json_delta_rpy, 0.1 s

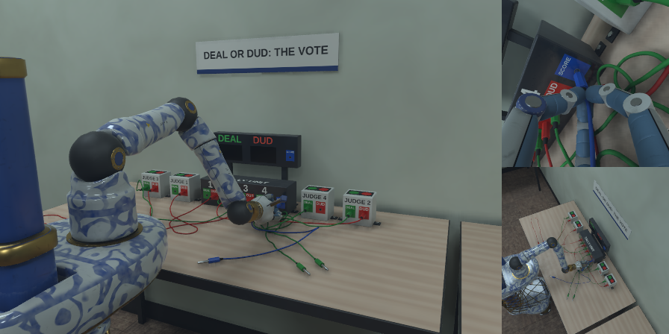R 677 -140 42, 97 -1 -26, -26 0 -97, 1, tips 0 -8 145, 9 4 145, -7 4 145. Base. Camera -575 -671 489, 88 43 -21, 44 -90 -2

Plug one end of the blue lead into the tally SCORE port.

{"arm": {"position": {"x": 5.2, "y": 0.4, "z": 1.2}, "grip": 0.00}}
